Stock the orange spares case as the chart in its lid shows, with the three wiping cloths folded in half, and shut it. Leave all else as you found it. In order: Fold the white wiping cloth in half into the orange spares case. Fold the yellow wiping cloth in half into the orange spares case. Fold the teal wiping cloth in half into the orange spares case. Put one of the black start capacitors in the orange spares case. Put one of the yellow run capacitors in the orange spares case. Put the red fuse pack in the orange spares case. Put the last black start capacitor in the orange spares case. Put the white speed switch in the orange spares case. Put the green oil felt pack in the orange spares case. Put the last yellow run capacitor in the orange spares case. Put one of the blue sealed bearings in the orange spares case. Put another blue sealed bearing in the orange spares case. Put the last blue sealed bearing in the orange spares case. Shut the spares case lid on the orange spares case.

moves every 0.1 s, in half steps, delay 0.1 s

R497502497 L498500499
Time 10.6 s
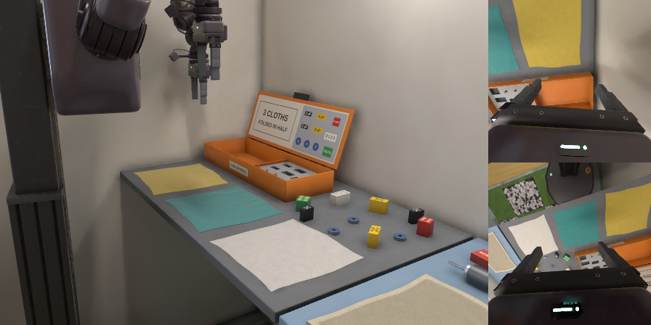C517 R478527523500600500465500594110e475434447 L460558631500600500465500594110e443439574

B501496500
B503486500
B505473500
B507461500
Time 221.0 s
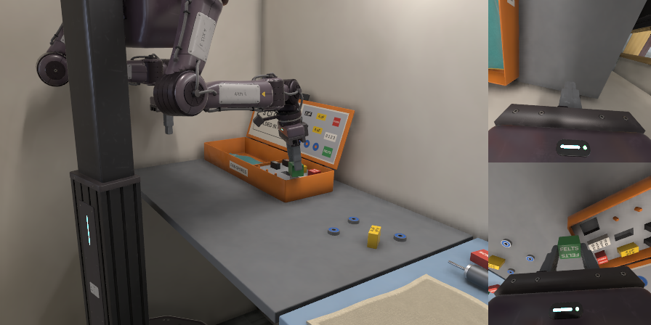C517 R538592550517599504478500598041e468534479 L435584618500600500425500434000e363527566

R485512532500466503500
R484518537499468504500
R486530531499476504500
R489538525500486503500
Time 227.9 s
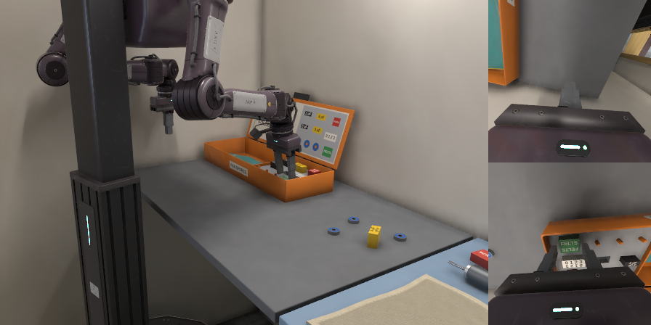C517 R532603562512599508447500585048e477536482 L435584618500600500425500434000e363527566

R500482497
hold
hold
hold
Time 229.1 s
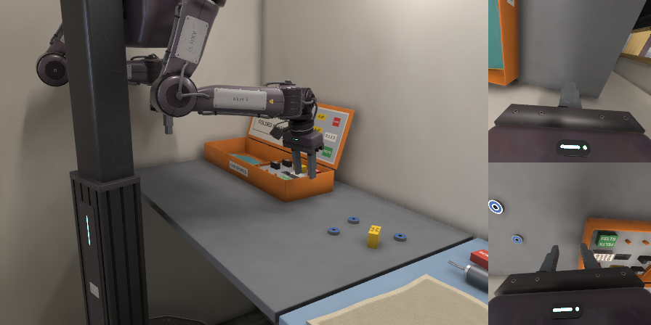C517 R545596540513598512434500575042e462536491 L435584618500600500425500434000e363527566

R544500422498482499500e526516568
R544500422498482499500e548518563
R544504422500484500497e558514567
R544506422499484502500e560508577
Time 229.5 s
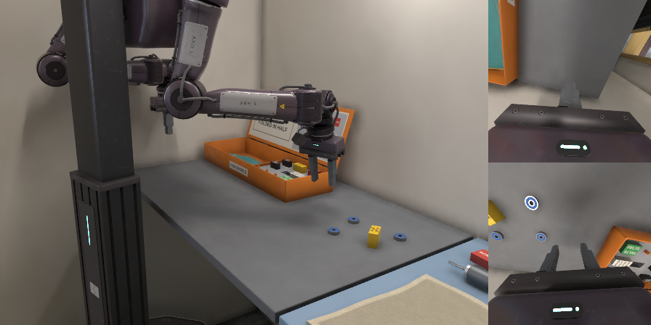C517 R555596523512598513424501565042e466539505 L435584618500600500425500434000e363527566

R543506423499484502500e563504574
R543508423500484500500e567500554
R544510422500484500500e567500527
R544512422497484500500e563500504
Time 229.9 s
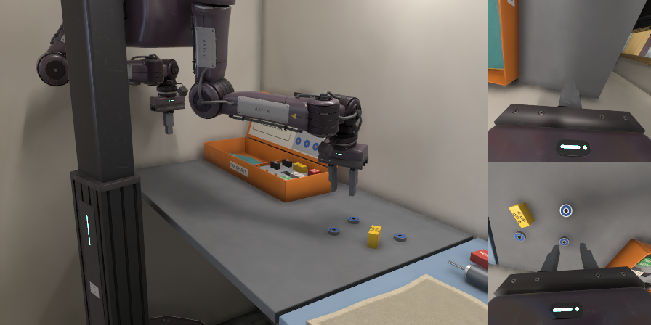C517 R565597507510598516416500555039e481540517 L435584618500600500425500434000e363527566

R543514423496486502500e555500479
R539518428492486503500e548500457
R534520434485490508500e533500438
R526522443481494510500
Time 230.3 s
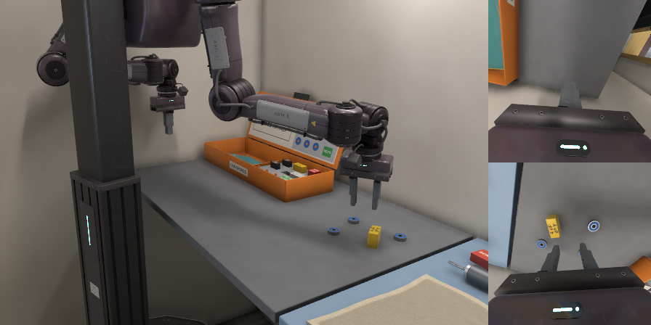C517 R574600491506599512411500545039e493540511 L435584618500600500425500434000e363527566

R520520459483498507500
R512516474488500505500
R506510487493500502500
R502506494
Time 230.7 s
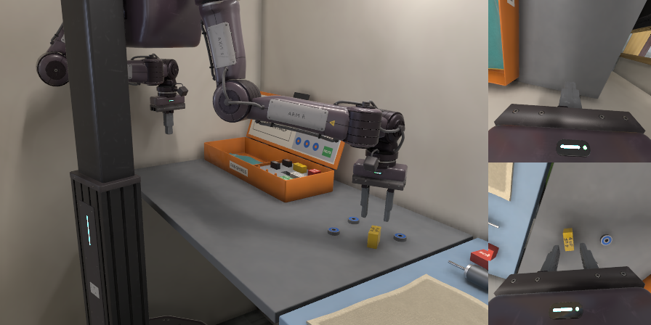C517 R577603483500600501410500543039e497539497 L435584618500600500425500434000e364527566

hold
hold
R501512498
R501520498
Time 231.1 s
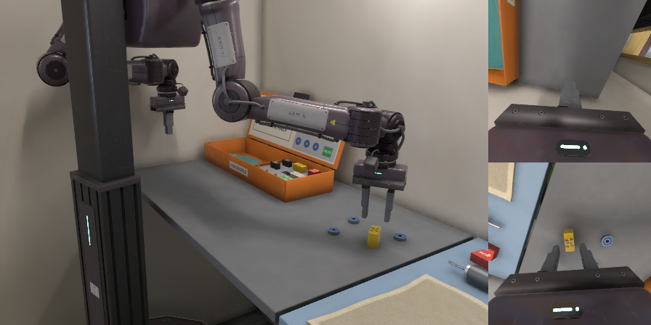C517 R577604483500600500410500543039e496539495 L435584618500600500425500434000e364527566

R501528496
R501534496500498500500
R501534498
R503528500
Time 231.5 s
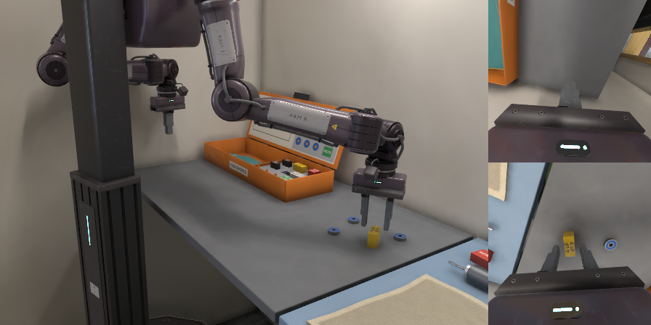C517 R577609483500600500410500543039e496538492 L435584618500600500425500434000e364527566

R501522498
R498518499
hold
hold
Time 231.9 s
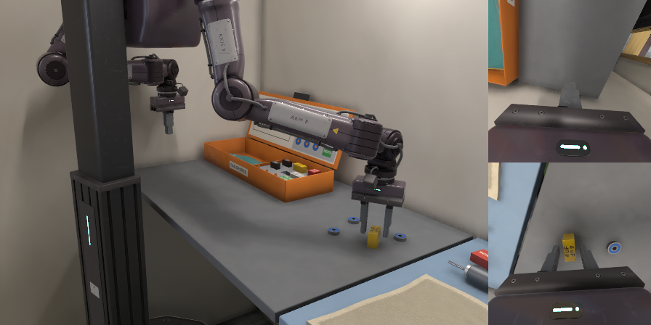C517 R577613483500600500409500543039e496538489 L435584618500600500425500434000e364527566

hold
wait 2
R503506500
hold
hold
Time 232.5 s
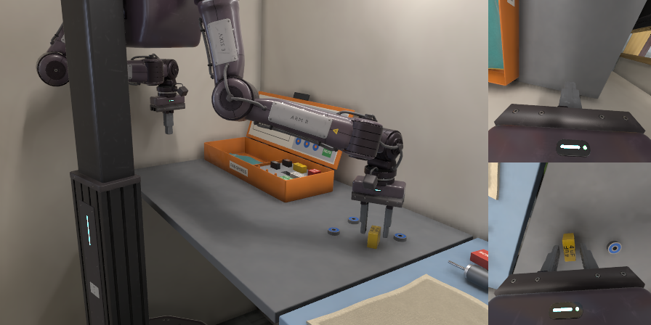C517 R578613483500600500409500542039e496538489 L435584618500600500425500434000e364527566

hold
R501504496502500501496
hold
R501504498500500500500
R501504498500500500496
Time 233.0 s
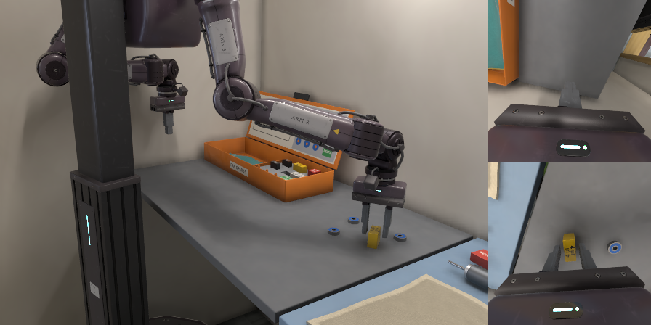C517 R578613483500600501409499543035e497538489 L435584618500600500425500434000e364527566

hold
R501502498500500500496
hold
R500504497500500500496
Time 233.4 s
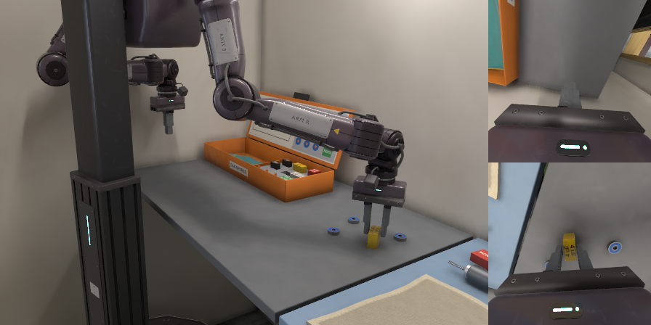C517 R578613483500600500410500543027e497538489 L435584618500600500425500434000e364527566

R500506497
R501506498500500500496
R501504498
R501504498501500498496
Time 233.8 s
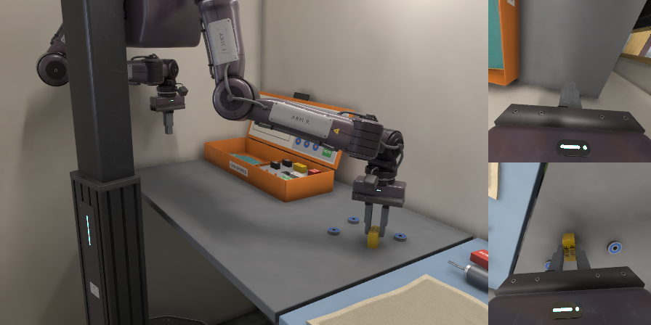C517 R578613483500600500410500543022e497538489 L435584618500600500425500434000e364527566

hold
hold
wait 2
Re500504518
Re492508533
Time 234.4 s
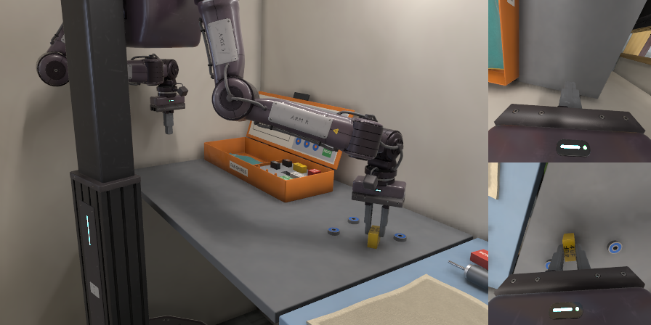C517 R578613483500600500410500543021e496538489 L435584618500600500425500434000e364527566

Re487510542
Re487510542
Re489508540
Re490506536
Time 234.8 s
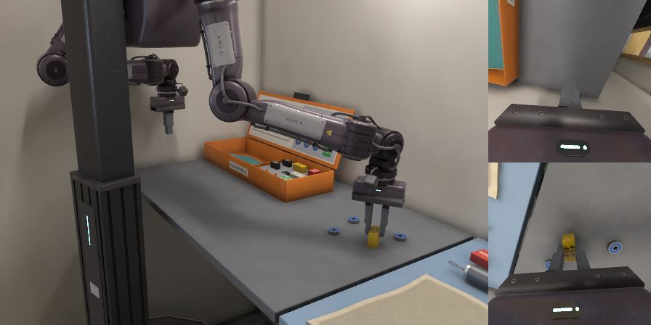C517 R578613483500600500409500543021e494539495 L435584618500600500425500434000e364527566

Re492504530
Re493504526
Re496504526
Re497502524
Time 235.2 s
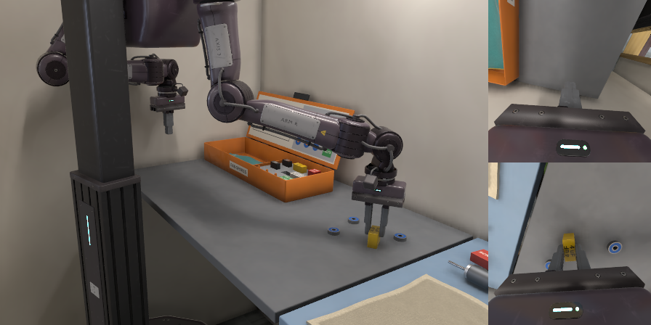C517 R578613483500600500410500543021e493540502 L435584618500600500425500434000e363527566

Re500500521
Re503500518
Re504500517
R501502496e508500515
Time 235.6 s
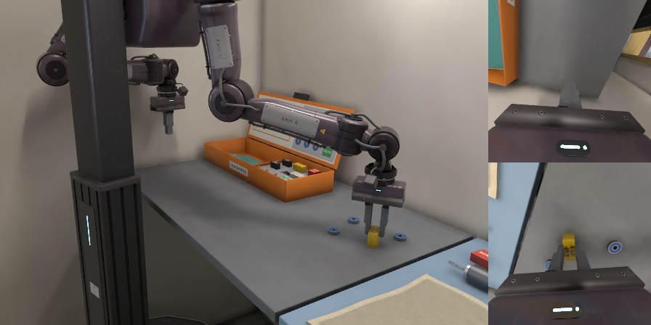C517 R578613483500600501410500543021e493540507 L435584618500600500425500434000e363527566

R501486496e500500506
R500464497e490502494
R499446502502496501500
R495436509506490500500
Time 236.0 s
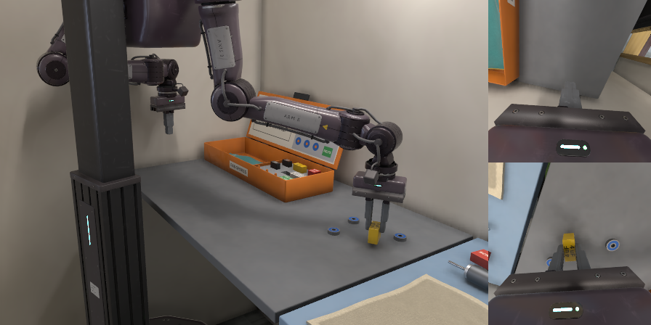C517 R578609483500600500409500543021e494540509 L435584618500600500425500434000e363527566

R487438534508482497500
R479448561512478495500
R472466574511476496500
R471482573507474498500
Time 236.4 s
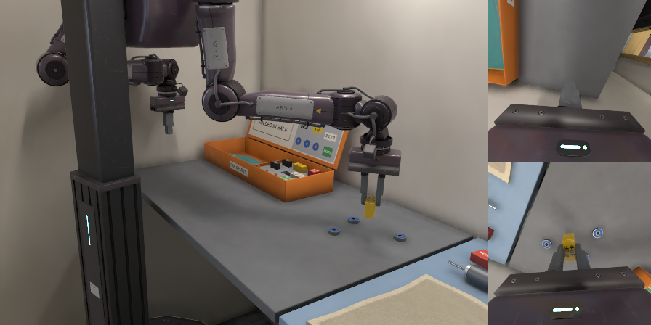C517 R575595492502600507405500531021e488541512 L435584618500600500425500434000e363527566

R469494572504476501500
R468498573502478501500
R467500575500476500500
R468500576503476500500e469498481
